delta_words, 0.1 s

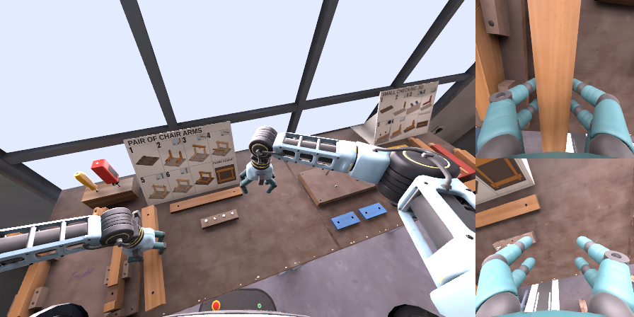R 70 535 332, 0 100 0, 100 0 2, 64, tips 19 -40 131, 19 40 131, -19 41 131, -19 -40 131. L -291 638 148, 0 100 0, 93 -1 37, 38, tips 19 26 130, 19 -28 131, -19 -27 131, -19 26 131. Base. Head 0 49. Camera 707, 0 75 66, 100 0 0

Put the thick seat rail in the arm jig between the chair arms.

R right 0 open 1i500500500m500500500r500500500 L up 20 tipaway 0 close 15t500468485i500548471m500548470r500453471 E501500
